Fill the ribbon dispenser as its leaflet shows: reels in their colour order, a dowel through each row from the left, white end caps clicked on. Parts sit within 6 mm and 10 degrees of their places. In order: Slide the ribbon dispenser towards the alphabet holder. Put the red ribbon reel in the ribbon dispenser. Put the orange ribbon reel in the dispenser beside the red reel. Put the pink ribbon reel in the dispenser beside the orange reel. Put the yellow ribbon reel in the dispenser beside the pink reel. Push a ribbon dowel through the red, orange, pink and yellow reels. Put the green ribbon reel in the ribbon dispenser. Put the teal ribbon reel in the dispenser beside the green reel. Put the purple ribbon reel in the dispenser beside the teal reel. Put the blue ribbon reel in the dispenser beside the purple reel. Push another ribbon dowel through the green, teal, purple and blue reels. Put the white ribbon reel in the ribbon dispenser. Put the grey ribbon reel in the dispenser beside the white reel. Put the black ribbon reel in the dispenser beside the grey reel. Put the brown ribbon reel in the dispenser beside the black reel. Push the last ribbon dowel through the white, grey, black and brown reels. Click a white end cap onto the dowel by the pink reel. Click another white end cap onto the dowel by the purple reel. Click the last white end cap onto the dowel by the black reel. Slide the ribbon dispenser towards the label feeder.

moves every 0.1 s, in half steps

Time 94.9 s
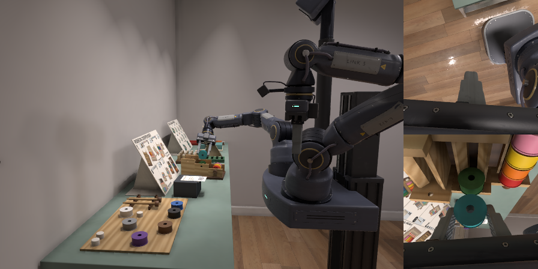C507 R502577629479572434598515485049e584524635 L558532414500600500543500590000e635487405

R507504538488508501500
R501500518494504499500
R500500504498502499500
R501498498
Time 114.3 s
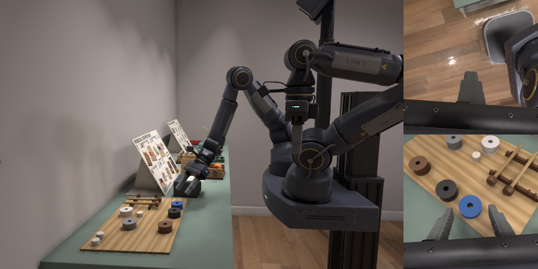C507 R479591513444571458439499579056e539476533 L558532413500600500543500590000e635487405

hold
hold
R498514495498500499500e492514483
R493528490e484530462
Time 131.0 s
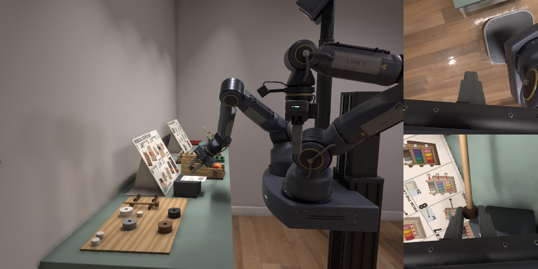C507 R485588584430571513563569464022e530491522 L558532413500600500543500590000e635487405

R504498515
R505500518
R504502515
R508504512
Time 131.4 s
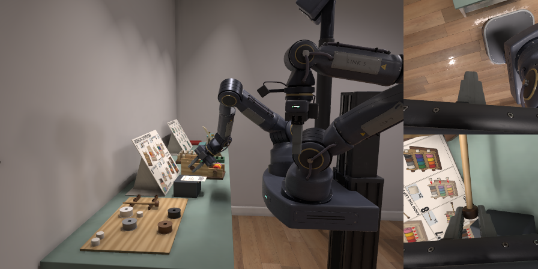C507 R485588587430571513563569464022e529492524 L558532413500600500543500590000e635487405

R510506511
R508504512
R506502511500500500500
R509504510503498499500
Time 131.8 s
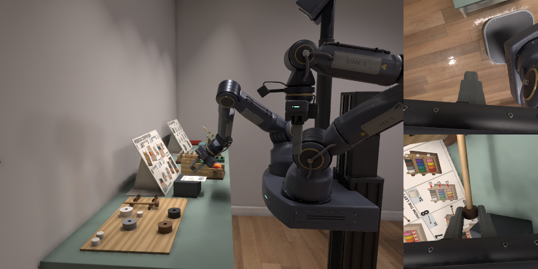C507 R487589590430571513563569465022e527493526 L558532413500600500543500590000e635487405

R512508508507494499500
R519516506514486498500
R524522504519480497500
R522518505517480497500
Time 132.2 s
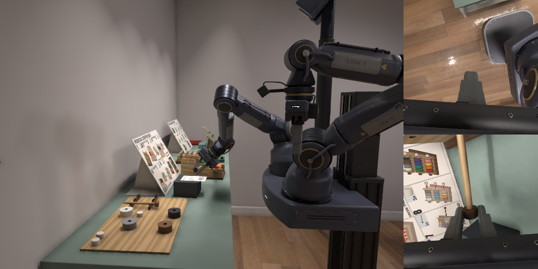C507 R490592591431571513568570478022e524499525 L558532413500600500543500590000e635487405

R513510506514486498500
R507504503507492499500
hold
hold
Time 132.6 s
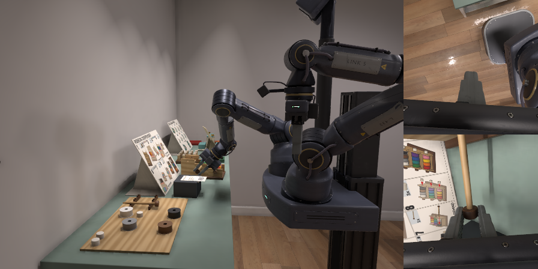C507 R492594591431571513570570487022e522502525 L558532413500600500543500590000e635487405

hold
R502500516
R504500530501500503500e486514522
R507500543e482516536
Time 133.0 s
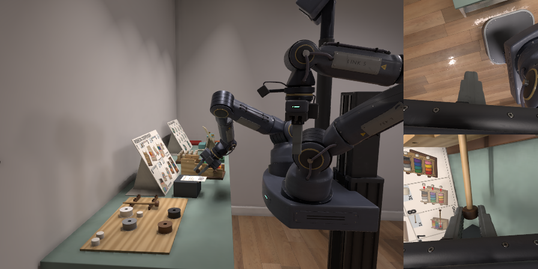C507 R492594594430571513569571487022e521503528 L558532413500600500543500590000e635487405

R509500548e482510547
R510498551e483508549
R511498555
R511500553
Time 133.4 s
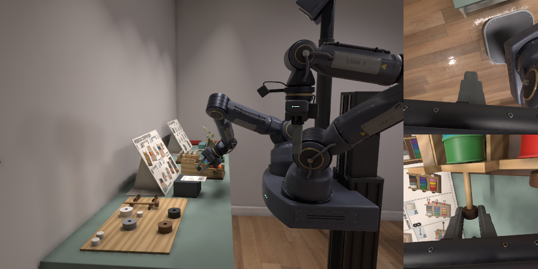C507 R494594607430570513569571487022e517505538 L558532413500600500543500590000e635487405

R512500551
R509498543
R505498533
R503498517
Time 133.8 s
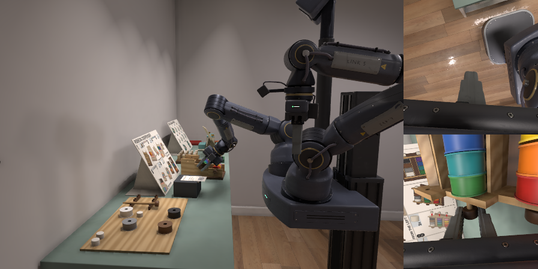C507 R496594615430570513569571487022e516506548 L558532413500600500543500590000e635487405

R502498505
hold
hold
R502498501500498500500
R504500500503492499500
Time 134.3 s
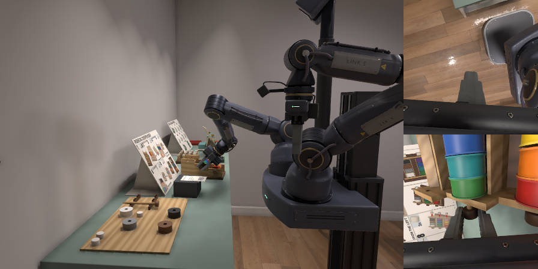C507 R496594615430570512569571488022e516507549 L558532413500600500543500590000e635487405

R504500500500492500500
R504498502496500500500
R501498503491506500500
R501498503490510502500
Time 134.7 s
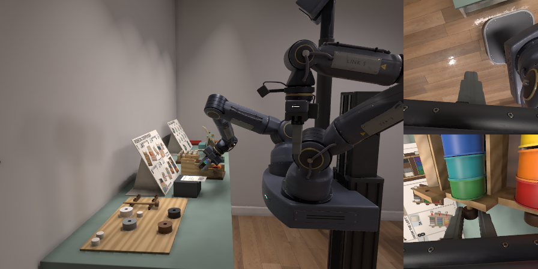C507 R496594615430571509569571486022e516506551 L558532413500600500543500590000e635487405

R503500503496508500500
R504500502505504498500
R503500503514500498500
R503498503516498498500
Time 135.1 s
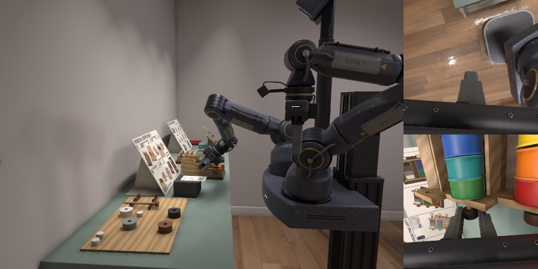C507 R496594616431571515570571487022e516506549 L558532413500600500543500590000e635487405

R503500503510498498500
R501498503500504500500
R501498503495508502500
R502498501490510502500
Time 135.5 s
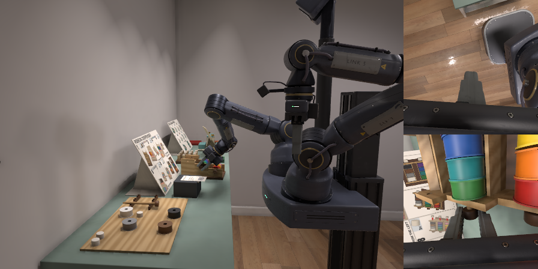C507 R496594616431571517569571486022e516506547 L558532413500600500543500590000e635487405

R504500502493504501500
R504500502497494501500
R504500502500490500500
R501498503
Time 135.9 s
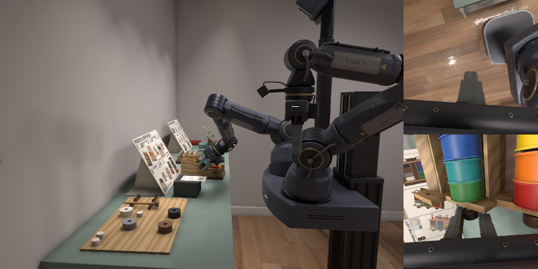C507 R497594616431571513569571485022e516506550 L558532413500600500543500590000e635487405

hold
hold
hold
R503498508
R504498515502498501514
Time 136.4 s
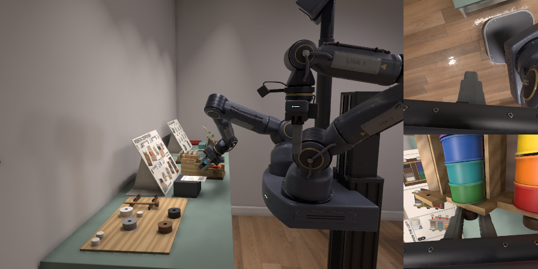C507 R497594617431571513569571486022e516506551 L558532413500600500543500590000e635487405

R503498512
hold
hold
hold
hold
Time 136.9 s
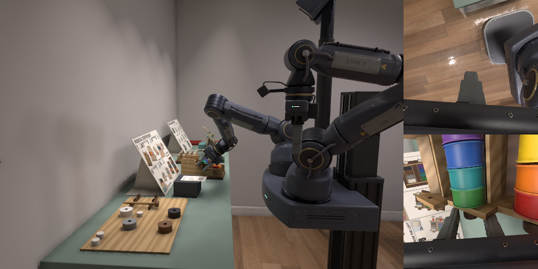C507 R497594618430571513569571486036e516506552 L558532413500600500543500590000e635487405

R502492481
R501484459502498501500
R492474435506488496500e517476433
R481466419509476489521e526472413
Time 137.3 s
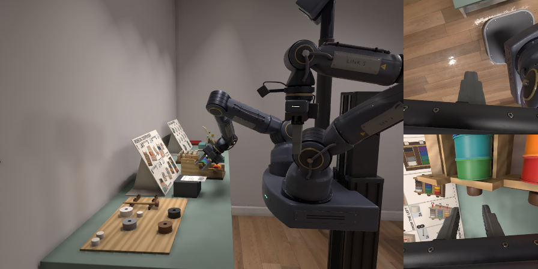C507 R495590608431572510572569493036e518502544 L558532413500600500543500590000e635487405

R465460406514462484500e536468400
R451456399519452482500e545472398
R444454394523448482500e553478396
R443454392524446485500e555486402
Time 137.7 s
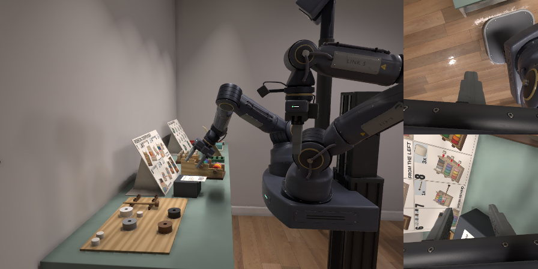C507 R484580586440580499576558529057e527496521 L558532413500600500543500590000e635487405

R442460393527448488500e552500412
R439466390528446491500e550510417
R441478391529446493500e543520427
R441490391529448498500e537528436
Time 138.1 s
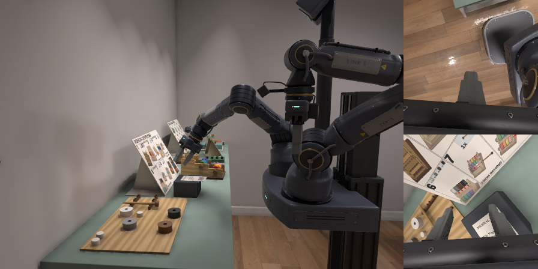C507 R471574562447585494560541569057e538498503 L558532413500600500543500590000e635487405

R438500387530448502500e533536440
R439508386531448505500e530540448
R439516390529452509500e524544456
R438520387527450514500e520550461
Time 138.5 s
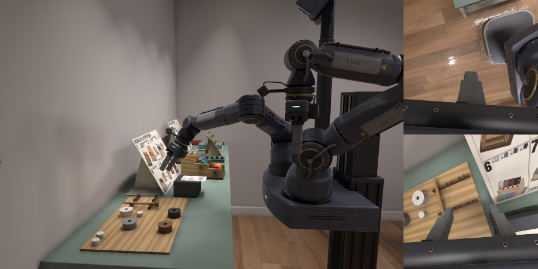C507 R456577536446584494526524593057e544507491 L558532413500600500543500590000e635487405

R440526393523452517500e514548469
R439532392522454519500e507554475
R439536392519456522500e502554481
R440536394516456523500e497558488
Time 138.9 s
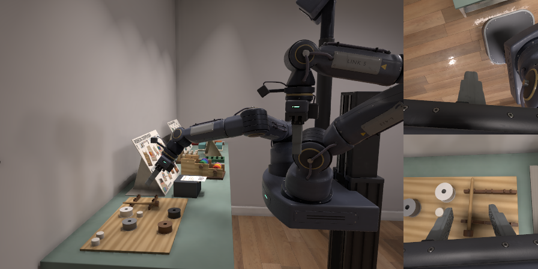C507 R443584512439578487490509599057e546518485 L558532413500600500543500590000e635487405

R448534411511462520500e492556494
R455532423507468518500
R469522447504478515500
R483512470502486510500
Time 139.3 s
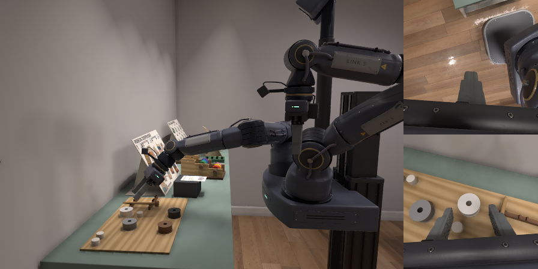C507 R434590497434572478468500595057e544528484 L558532413500600500543500590000e635486405

R492506488
hold
hold
R501496503
R499500502
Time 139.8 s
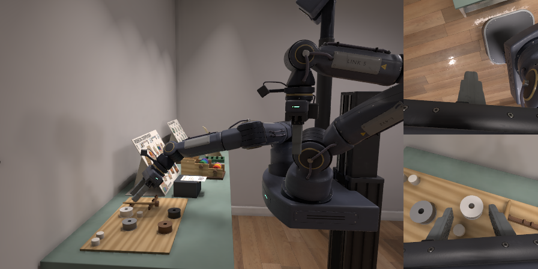C507 R433591496433571477467499594057e544529485 L558532413500600500543500590000e635486405

R496512500497500501500
R490526498
R486536498
R484540497e479506517
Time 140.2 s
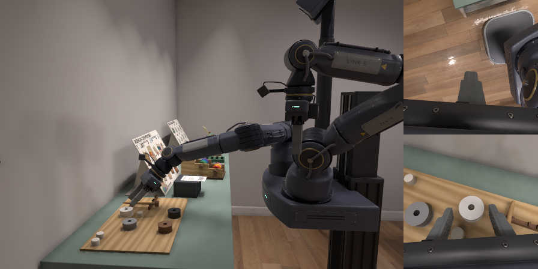C507 R431596495433571476467500594057e541532486 L558532413500600500543500590000e635486405

R486536496
R488528497
R492526499
R494520499e489504510
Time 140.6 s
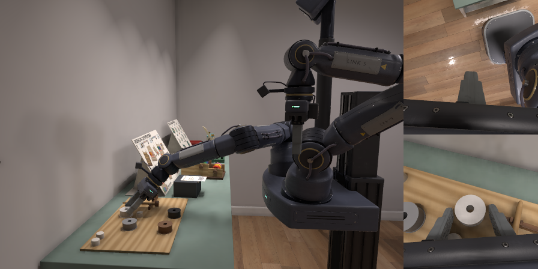C507 R427604494433571476467500594057e537535490 L558532413500600500543500590000e635487405

R498510499
hold
R502498501
R502498501500500500460
R501498503500500500460
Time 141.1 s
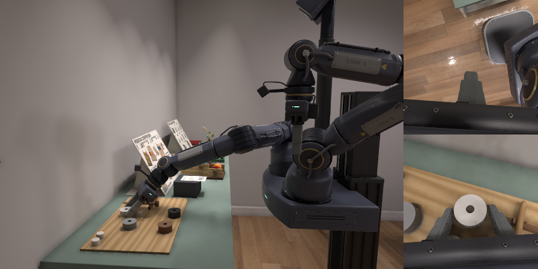C507 R427605494433571476467500594057e537534490 L558532413500600500543500590000e635487405

R501500503499500502460
R501498503499500502460
R502500501500500500490
R502500501500500500490
